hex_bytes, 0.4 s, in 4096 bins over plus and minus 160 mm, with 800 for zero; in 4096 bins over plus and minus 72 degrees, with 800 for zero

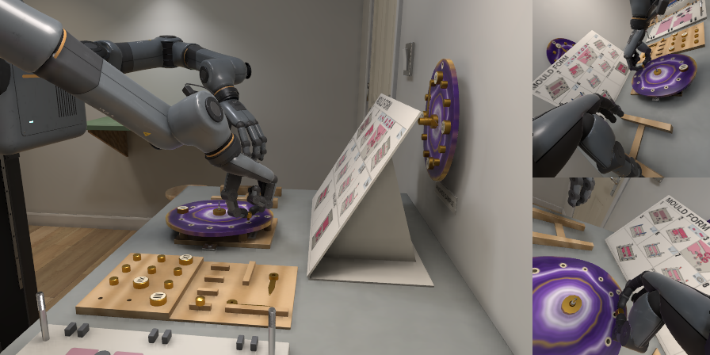R -28 275 780, 0 100 -1, 87 0 49, 2, tips 18 32 107, 25 55 109, 6 45 64, -14 43 56. L -72 212 1061, -1 100 0, -68 0 74, 82, tips 17 3 124, 28 -96 124, 6 -96 125, -17 -96 121. Base. Camera 313, 0 25 97, 100 0 0

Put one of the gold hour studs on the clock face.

80380182B800800800FFB800800800800800800800800800800800800800800800800800800250800800800800800800800800800800800800800800800
